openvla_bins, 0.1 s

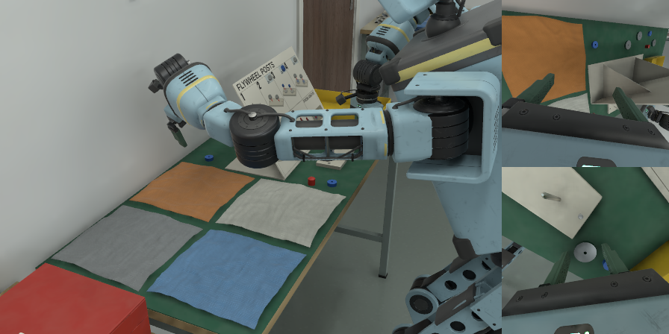R 360 -98 1685, 4 89 46, -39 -41 82, 60. L -139 -107 1387, 18 52 84, 62 -72 31, 110. Base. Camera 721, -4 -89 -46

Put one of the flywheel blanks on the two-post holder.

128 130 129 128 128 128 139 128 128 128 128 128 128 255 128 128 128
